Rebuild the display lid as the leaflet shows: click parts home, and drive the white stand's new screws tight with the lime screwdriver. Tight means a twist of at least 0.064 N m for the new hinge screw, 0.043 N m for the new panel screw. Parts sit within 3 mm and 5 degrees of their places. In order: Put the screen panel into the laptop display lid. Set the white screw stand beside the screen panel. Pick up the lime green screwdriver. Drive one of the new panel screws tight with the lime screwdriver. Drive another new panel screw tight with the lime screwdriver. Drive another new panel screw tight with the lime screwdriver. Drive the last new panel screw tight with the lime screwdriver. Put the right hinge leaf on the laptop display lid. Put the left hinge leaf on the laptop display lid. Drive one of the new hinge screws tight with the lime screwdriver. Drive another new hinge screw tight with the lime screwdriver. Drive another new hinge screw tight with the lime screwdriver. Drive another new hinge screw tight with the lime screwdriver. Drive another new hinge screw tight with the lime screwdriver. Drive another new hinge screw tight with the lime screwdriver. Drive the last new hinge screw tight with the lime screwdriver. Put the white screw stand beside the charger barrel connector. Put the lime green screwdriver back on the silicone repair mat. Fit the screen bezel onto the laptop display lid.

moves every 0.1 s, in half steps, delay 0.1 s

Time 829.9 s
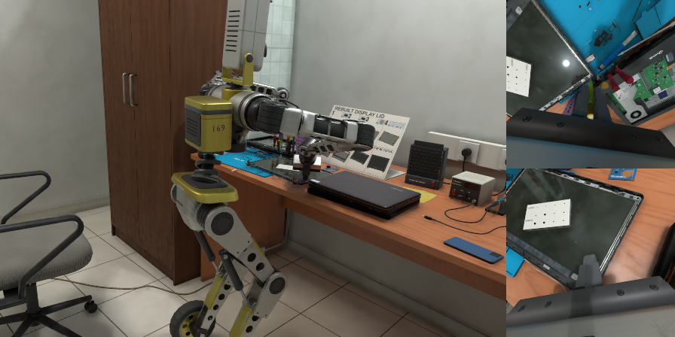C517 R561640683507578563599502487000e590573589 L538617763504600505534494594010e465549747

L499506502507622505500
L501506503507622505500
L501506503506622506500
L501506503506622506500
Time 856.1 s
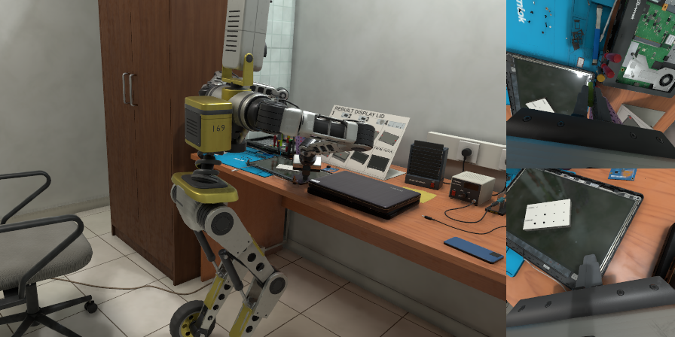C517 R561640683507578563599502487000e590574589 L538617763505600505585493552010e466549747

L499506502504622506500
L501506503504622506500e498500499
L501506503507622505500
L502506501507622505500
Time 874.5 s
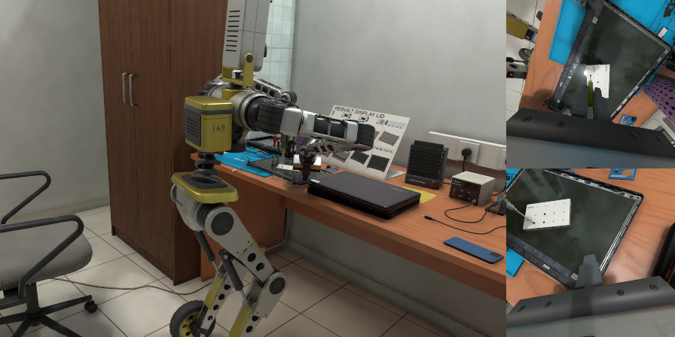C517 R561640683507578563599502487000e590573589 L538614711498600502554499584010e478541744

L502482501
L500490500
L500496500
hold
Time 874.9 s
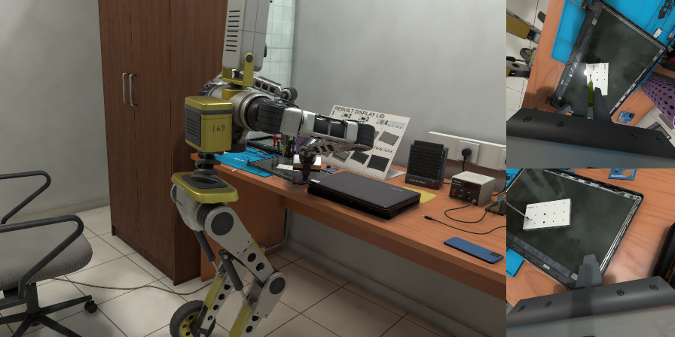C517 R561640683507578563599502487000e590573589 L538611711498600502554499584010e477541744

hold
hold
hold
L497498501500490500500
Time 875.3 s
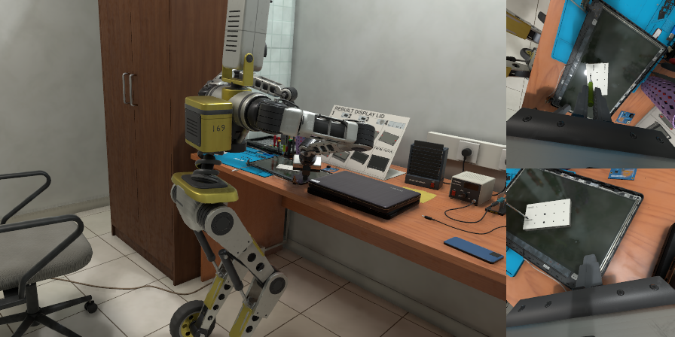C517 R561640683507578563599502487000e590573589 L538611711498600502554499584010e477541744

L492494504500476500500
L484494509500452500500e480490501
L476494513501428498500
L469496516503408499500
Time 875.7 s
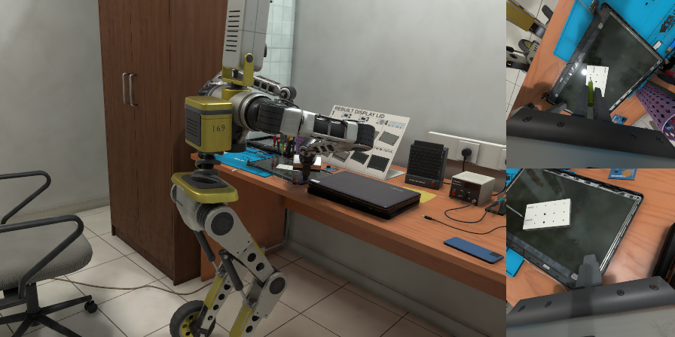C517 R561640683507578563599502487000e590574589 L536610712498600502530499595010e473539744

L462500516503396499500
L462502518503390499500e456502505
L462502518503388499500e456500503
L462502518503388499500e456506503
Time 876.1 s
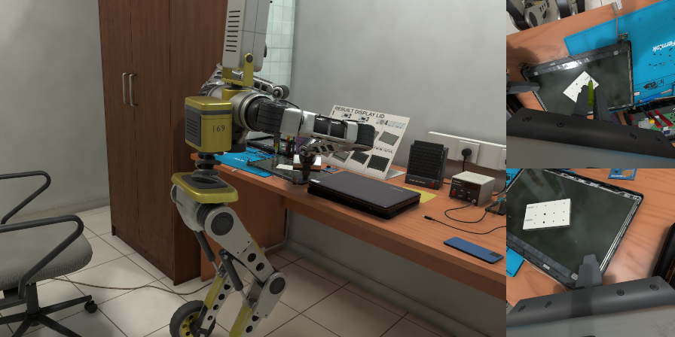C517 R561640683507578563599502487000e590574589 L528610716498600502454498589010e464540746

L462502518503388499500e454508503
L463500519503388499500e455510501
L463500519503388499500e453514500
L463502519503388499500e451528501
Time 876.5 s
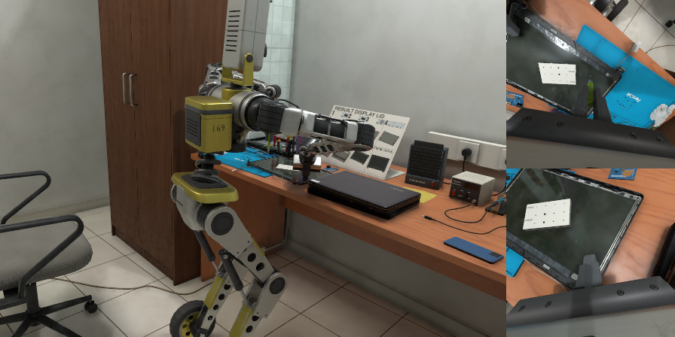C517 R561640683507578563599502487000e590573589 L519610720498600502403498526010e453543746

L462502518503388499500
L462502516503388499500
L464504517503394499500
L471508515500412500500
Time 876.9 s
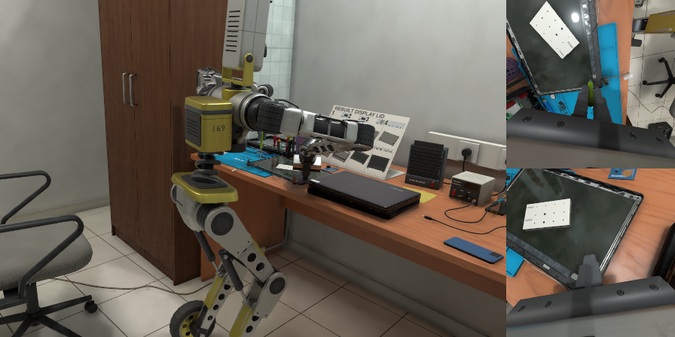C517 R561640683507578563599502487000e590573589 L511610723498600502416500446010e443549745

L479510511500434500500
L487510506502460501500
L495510502502482501500
hold
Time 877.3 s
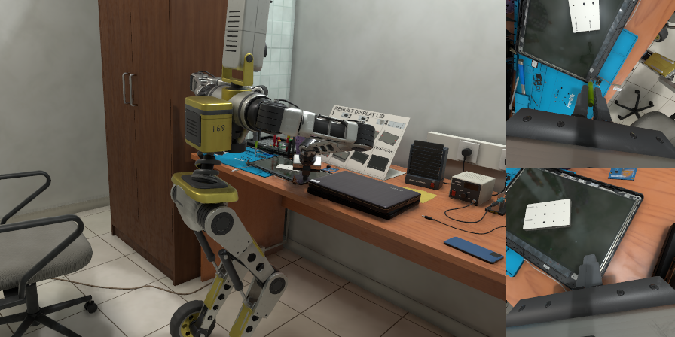C517 R561640683507578563599502487000e590573589 L507612725498600502446500416010e439552744

L500502500
hold
hold
hold
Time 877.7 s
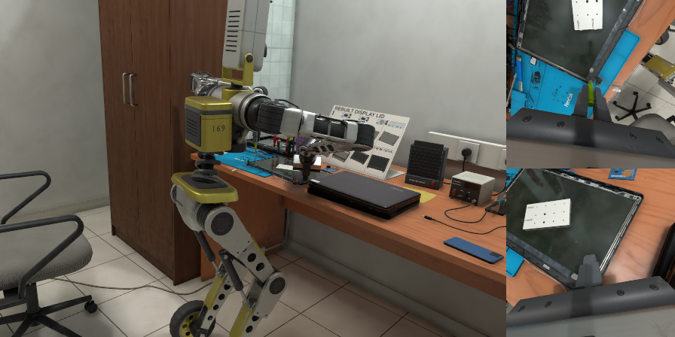C517 R561640683507578563599502487000e590573589 L507613725497600502447500415010e439552744

hold
L499506502
L499512502
L500514500
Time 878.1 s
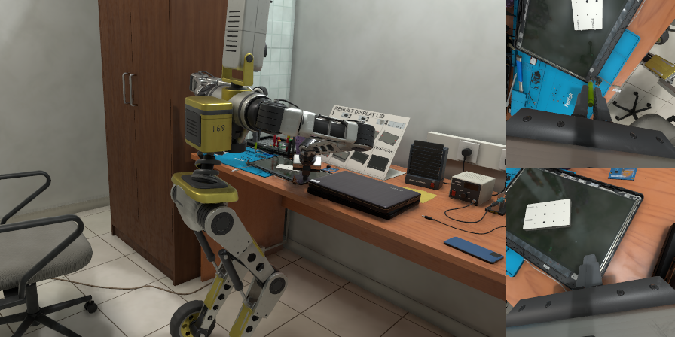C517 R561640683507578563599502487000e590573589 L507614726498600502447500415010e439552744

L500512500
hold
L499502502
hold
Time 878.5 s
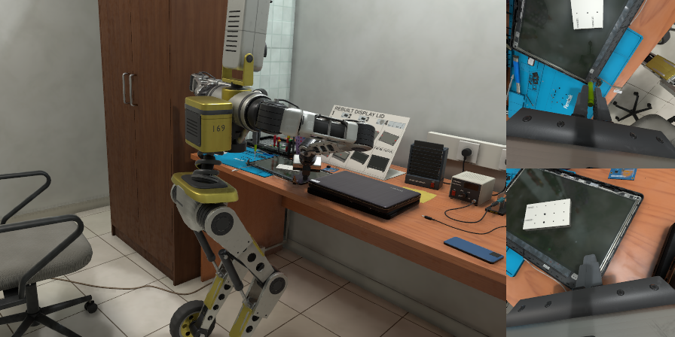C517 R561640683507578563599502487000e590573589 L507616726497600502447500415010e439552745

hold
L500500500
hold
L500502500
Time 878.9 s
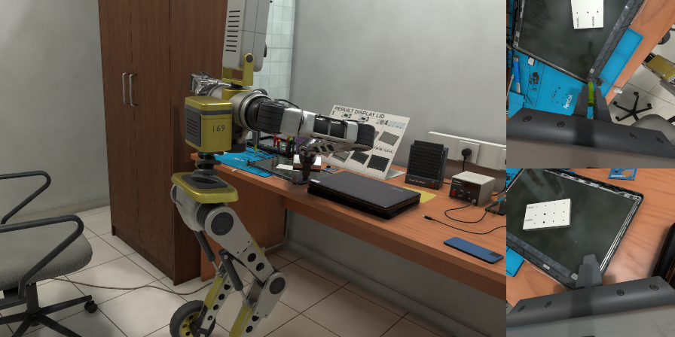C517 R561640683507578563599502487000e590573589 L507616726498600502447500415010e439552744

hold
hold
hold
L500502500
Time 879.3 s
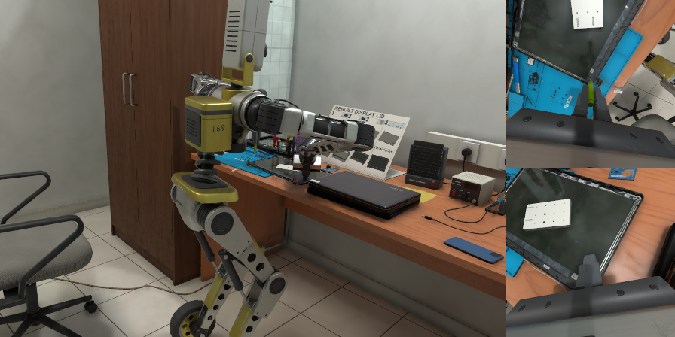C517 R561640683507578563599502487000e590573589 L507616726498600502447500415010e439552744

L500504500
hold
L500502500
L500502500498502499500
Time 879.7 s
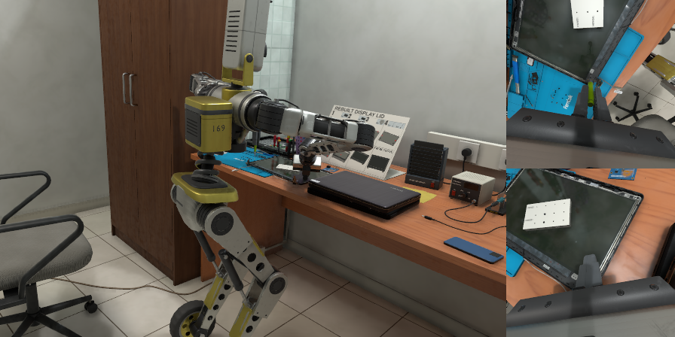C517 R561640683507578563599502487000e590573589 L507617726498600502447500415010e439553745

hold
hold
hold
L500504500500546500500
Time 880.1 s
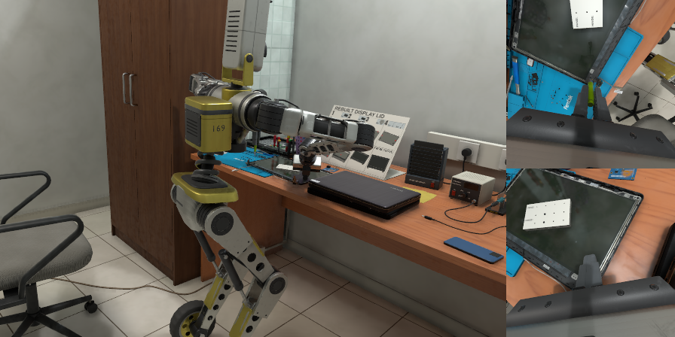C517 R561640683507578563599502487000e590574589 L507617726498600502446500416010e439553744

L500504500497592501500
L500504500497610501500
L500504500497612501500
L500504500497614501500
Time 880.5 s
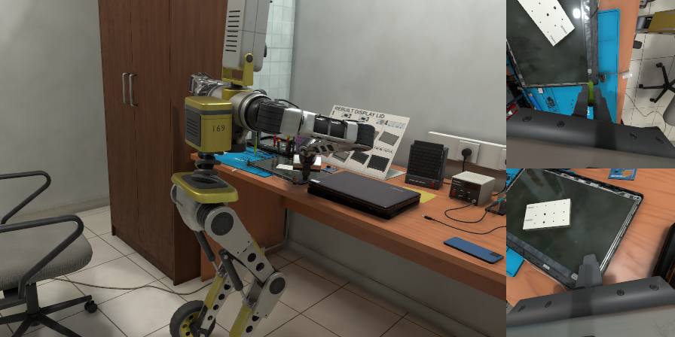C517 R561640683507578563599502487000e590574589 L506617726498600502401498485010e439554744

L500502500497612501500
L500502500497612501500e498498499
L500502500497612501500
L500502500497612501500
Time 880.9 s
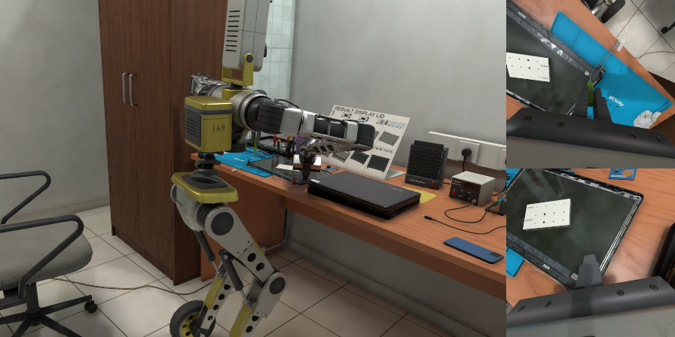C517 R561640683507578563599502487000e590573589 L506617726498600502417497555010e439554744

L499502502497612501500
L499502502497612501500
L499502502497612501500e496498499
L499502502497612501500
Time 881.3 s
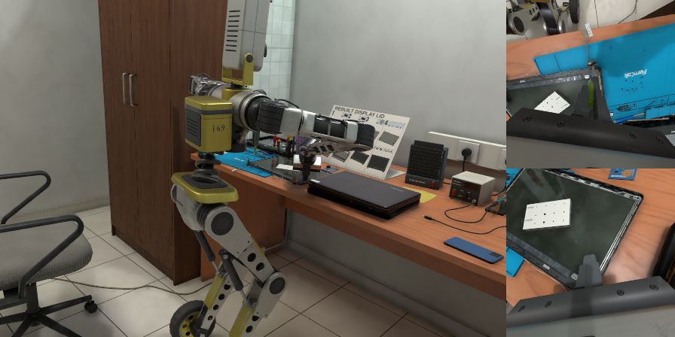C517 R561640683507578563599502487000e590573589 L506617726498600502485498599010e438554744

L501502503497612501500
L502502501497612501500
L502502501497612501500
L502502501497612501500e498494499
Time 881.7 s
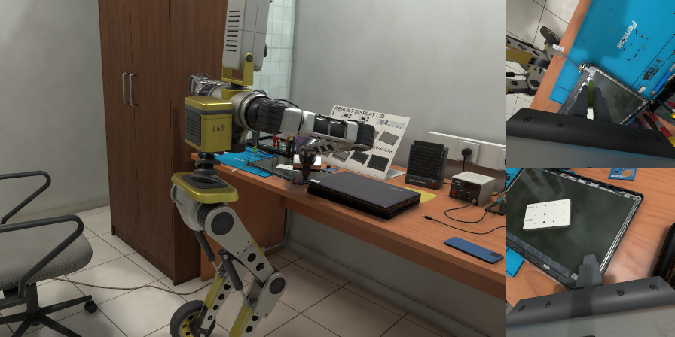C517 R561640683507578563599502487000e590573589 L506617726498600502564500577010e438554744

L501502503497612501500
L501502503497612501500
L501502503497612501500
L502502501497612501500
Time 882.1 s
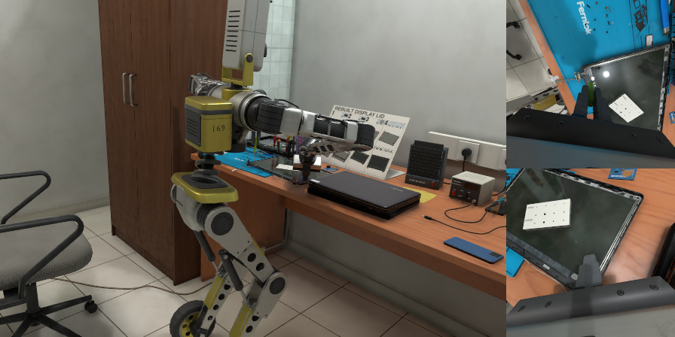C517 R561640683507578563599502487000e590573589 L506617726498600502600502504010e438554744

L502502501497610501500
L502502501497612501500e503492499
L502502501497612501500
L502502501497612501500
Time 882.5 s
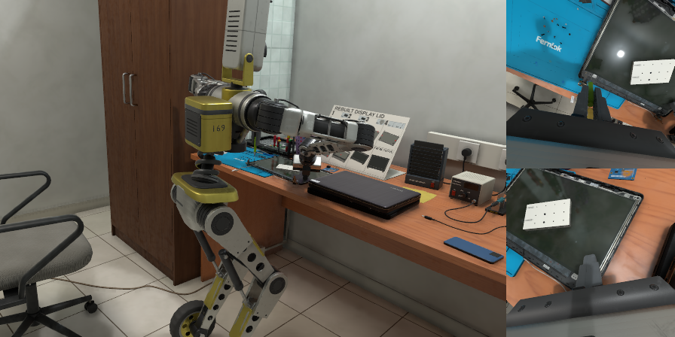C517 R561640683507578563599502487000e590573589 L507617726498600502571502429010e438553744

L500502500499612502500
L500502500499612502500
L500502500497604501500
L502502501497566501500
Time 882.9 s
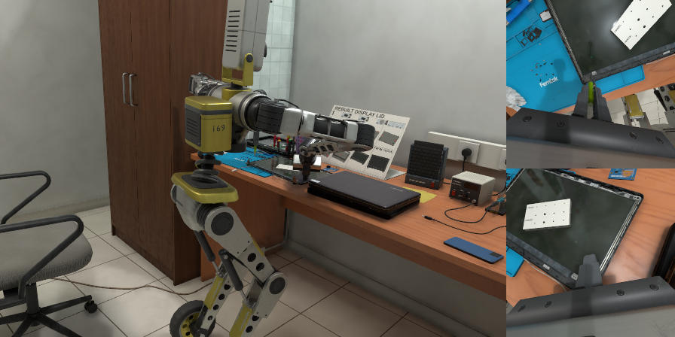C517 R561640683507578563599502487000e590573589 L506617726498600502497502400010e438554744

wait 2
L500502500
hold
L500498500
L500494500500500500500
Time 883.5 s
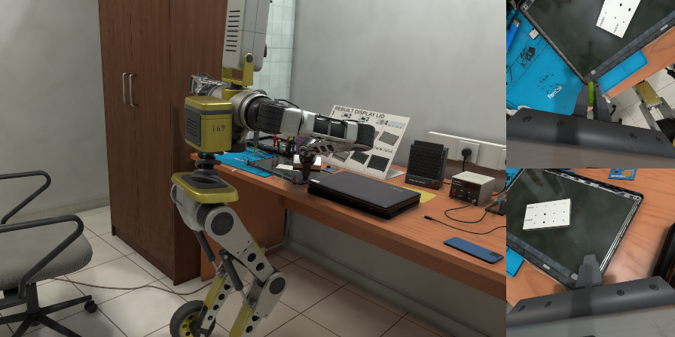C517 R561640683507578563599502487000e590573589 L507617726498600501486501401010e439554744

L500492500
L502492501500492500500
L502492501503450499500
L500492500503404499500e498494499
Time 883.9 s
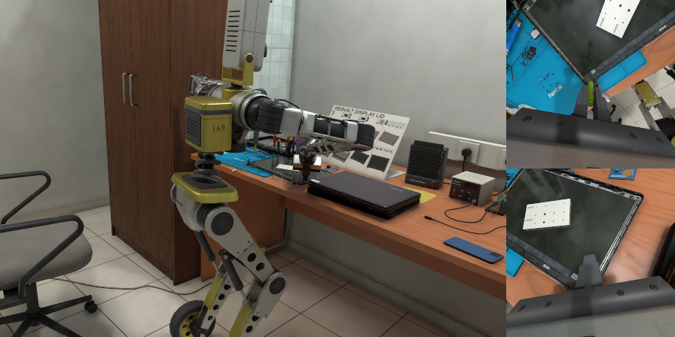C517 R561640683507578563599502487000e590573589 L507615726498600502493501400010e439554744

L500494500503384499500e500490500
L499494502503380499500
L499494502503380499500
L500494500501380496500
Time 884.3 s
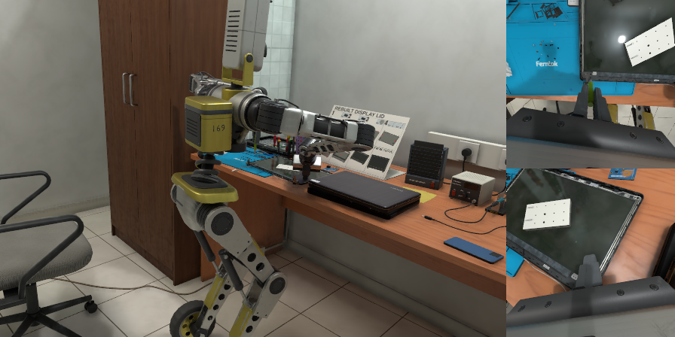C517 R561640683507578563599502487000e590573589 L506614726498600502571503429010e438553744

L500498500501380496500
L498500499503380499500
L500500500503378499500e500498500
L500500500503378499500
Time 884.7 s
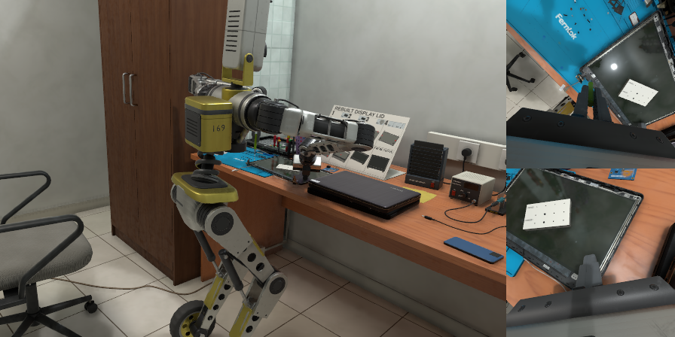C517 R561640683507578563599502487000e590573589 L506613726498600502599502511010e438553744

L500500500503380497500
L498500499503380497500
L499500497503380499500e498492499
L501500498503380499500
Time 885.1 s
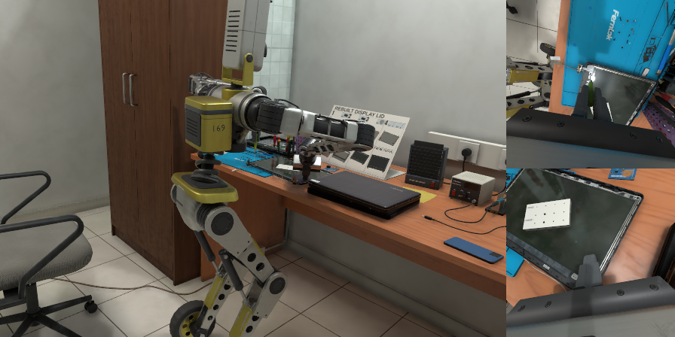C517 R561640683507578563599502487000e590573589 L506613726498600502553499585010e438553744

L502500501503380497500
L500502500503380497500
L501500498503378499500
L503500499503378499500
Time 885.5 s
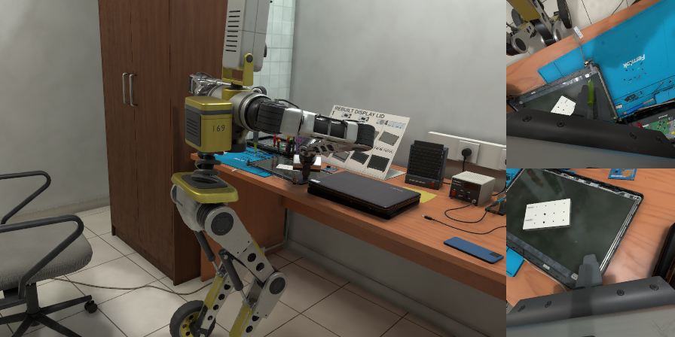C517 R561640683507578563599502487000e590573589 L506613726498600502467497594010e438553744

L502500501501380498500e500498500
L502500501503380497500
L500500500503380497500
L500502500503380499500
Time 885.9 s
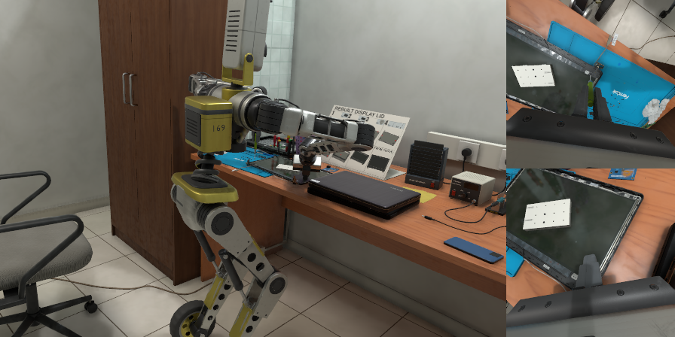C517 R561640683507578563599502487000e590573589 L506613725498600502405498532010e438553744

L502500501503378499500e502494501
L502500501503378499500
L502498501503380499500
L500500500501388498500
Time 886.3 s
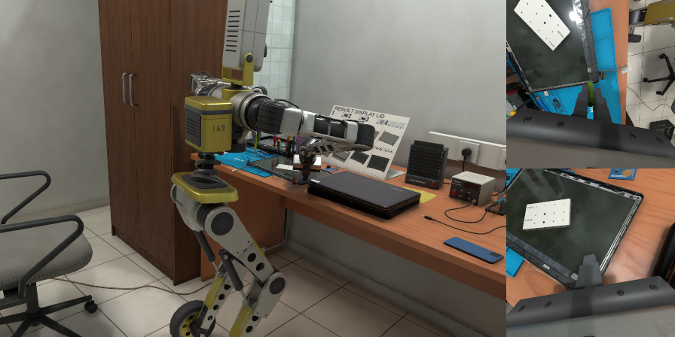C517 R561640683507578563599502487000e590573589 L507613726498600502416499446010e439553744

L500500500501430498500
L500502500500474500500
hold
hold
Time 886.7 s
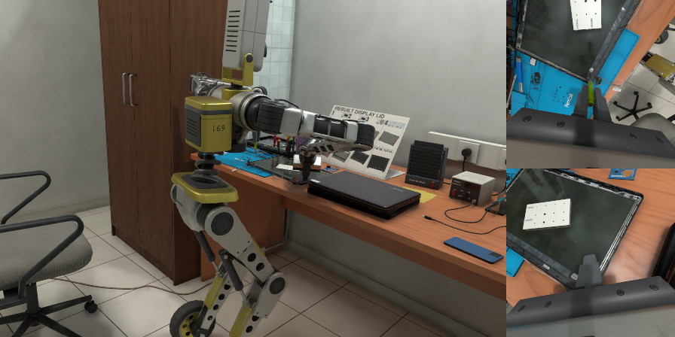C517 R561640683507578563599502487000e590573589 L507613726498600501446500416010e439553744

hold
L499508502501498498500
L499516502
L499518502
L499514502
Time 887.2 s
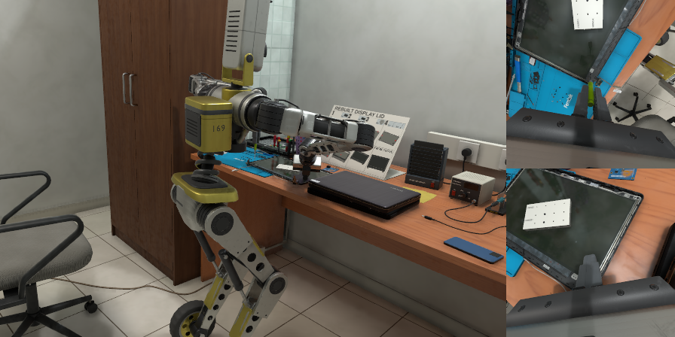C517 R561640683507578563599502487000e590573589 L507615726498600502447501415010e438554744

L500510500
L500506500
L500504500
L500506500499508502500
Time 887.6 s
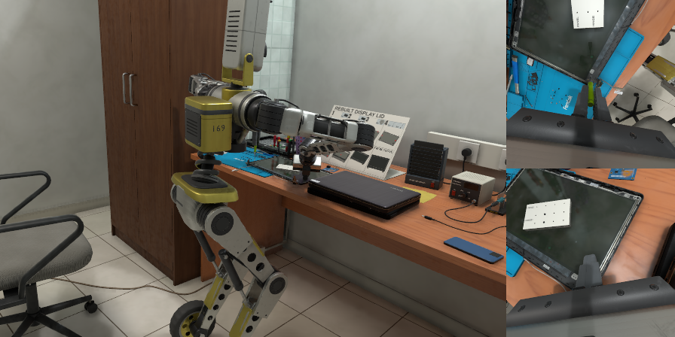C517 R561640683507578563599502487000e590573589 L506617726498600502447501415010e438554744

L500506500499550502500e504490499
L500504500497594501500
L500504500497616501500
L498504499497622501500
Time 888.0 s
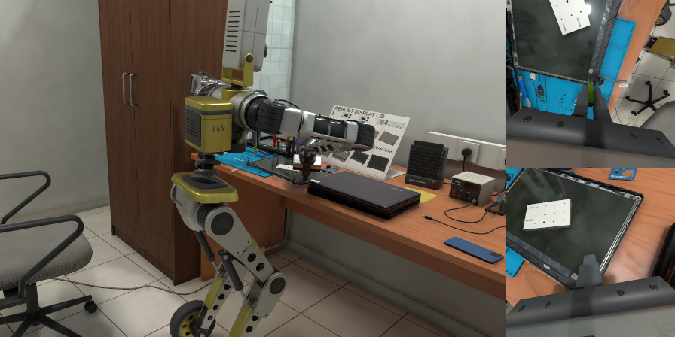C517 R561640683507578563599502487000e590574589 L506617726498600502415499448010e439553744

L500504500497622501500
L500504500497622503500
L500504500497622501500
L497504501497622501500e494498498
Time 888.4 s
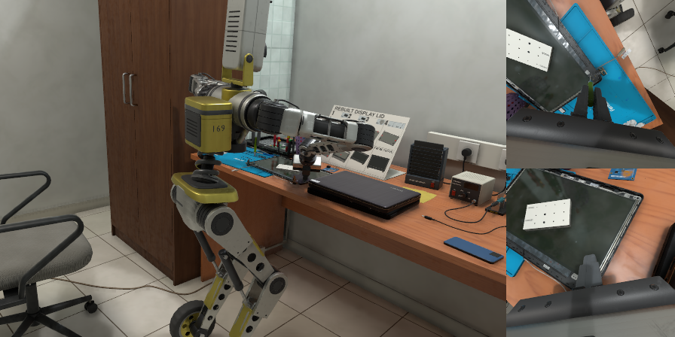C517 R561640683507578563599502487000e590574589 L506617726497600502406497535010e439554744

L499504502497622501500
L499504502497622501500
L499504502497622501500
L499504502497622501500
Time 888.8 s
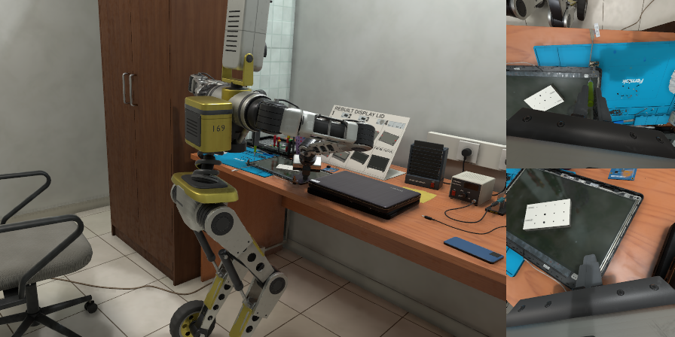C517 R561640683507578563599502487000e590574589 L506617726498600502469498595010e438554744

L500504500497622503500e500494500
L502504501497622503500
L502504501497622503500
L499506502496622501500
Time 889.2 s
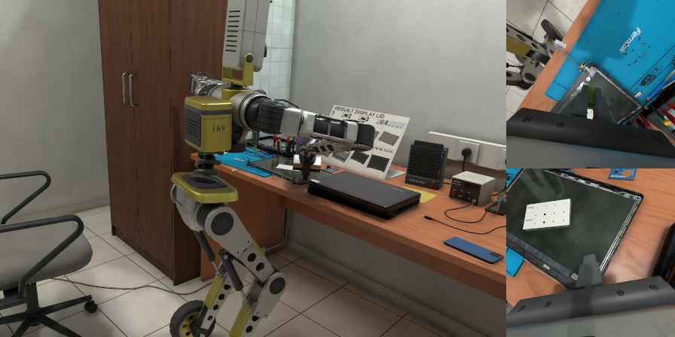C517 R561640683507578563599502487000e590574589 L506617726497600502555500584010e439553744

L499506502496622501500
L502504501497622501500
L502504501497622503500e502496501
L502504501497622503500
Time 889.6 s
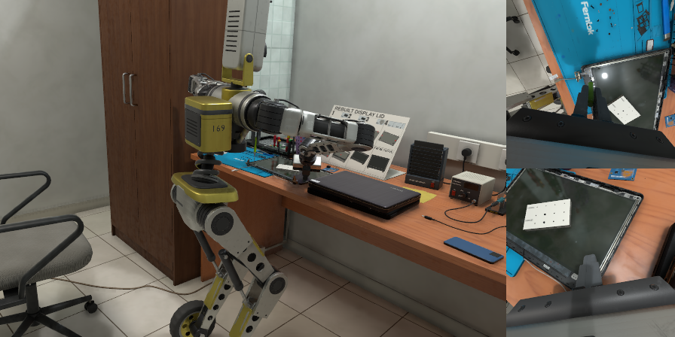C517 R561640683507578563599502487000e590573589 L506617726498600502600502509010e438554744

L500504500497622503500
L500504500497622501500
L500504500497622503500e500496500
L501506498497622503500
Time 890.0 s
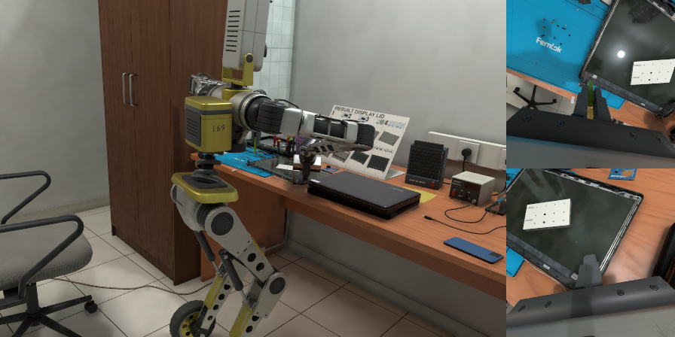C517 R561640683507578563599502487000e590574589 L506617726498600502569502427010e438553744

L501506498497622503500
L500506500497614503500
L500504500497572501500
hold
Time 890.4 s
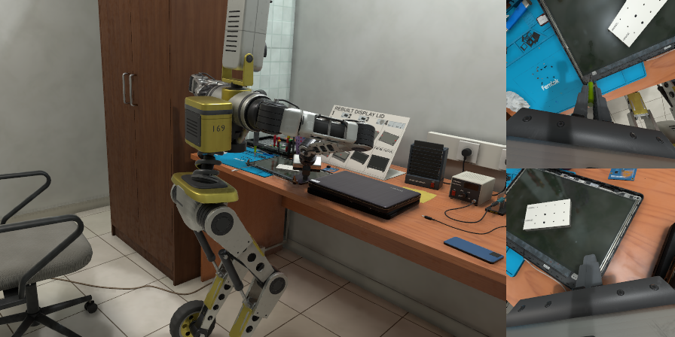C517 R561640683507578563599502487000e590573589 L507617726498600502492502400010e439554744

L500504500500506500500
hold
hold
L500500500
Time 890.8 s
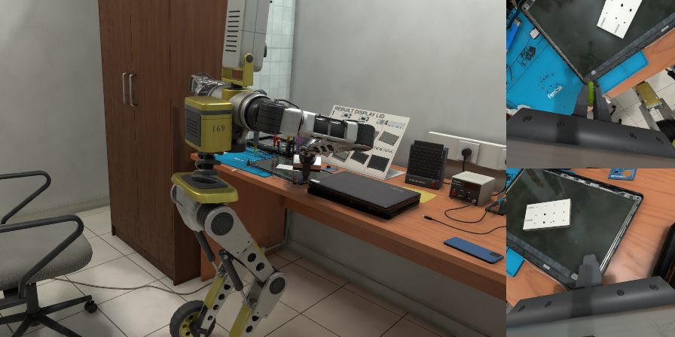C517 R561640683507578563599502487000e590574589 L507617726498600502487502401010e439554744

L500496500500492500500
L500496500501450498500e496494499
L499496502503404499500
L499498502503384499500
